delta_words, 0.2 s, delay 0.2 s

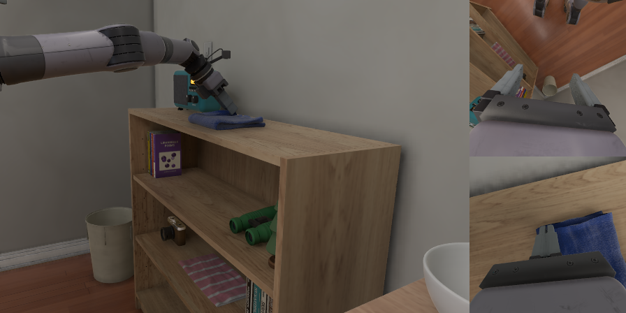R -8 95 1094, 62 74 26, 45 -6 -89, 3. L -620 -169 951, 0 100 0, -97 0 24, 94. Camera 1037, 1 21 98, 100 -3 0

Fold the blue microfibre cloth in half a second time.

R right 1 up 7 tipaway 0 close 3 L right 0
